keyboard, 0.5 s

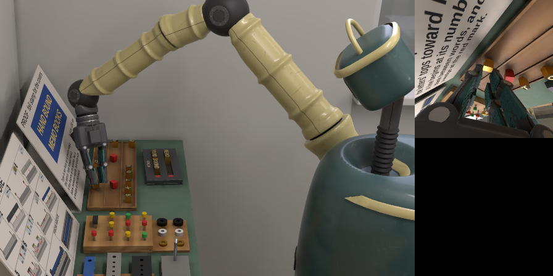R -252 945 1673, 21 89 -41, 89 0 46, 16. Base. Camera 997, 2 43 90, 100 -5 0

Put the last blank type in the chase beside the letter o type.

> d19 r30 w16 k1 e2 j1 x16
